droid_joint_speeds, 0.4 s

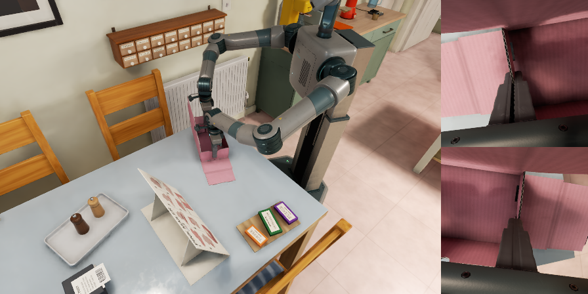R joints 79 28 -98 96 -102 78 -109, 598 -116 79, -1 0 -100, -1 -100 0, 0. L joints 75 27 -99 93 76 -76 69, 600 110 42, 0 0 -100, 0 -100 0, 2. Torso joints 755. Base. Camera 835 1104 1100, -19 -69 -70, -97 24 2

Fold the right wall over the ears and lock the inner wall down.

[0.01, 0.22, 0.00, 0.11, 0.00, -0.02, -0.11, 1.00, 0.00, 0.03, 0.00, 0.01, 0.00, 0.00, -0.01, 1.00, 0.000, 0.000, 0.000, 0.000]
